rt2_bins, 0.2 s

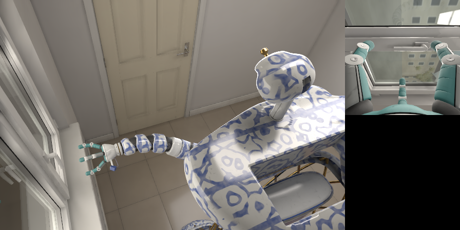R 430 619 1381, 0 100 0, 50 0 86, 132, tips 0 -74 147, 64 37 147, -64 37 147. Camera -255 507 2490, 56 -26 -79, -37 -93 5

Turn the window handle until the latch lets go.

0 130 160 126 128 128 128 46 128 131 128 123 126 128 133 126 128
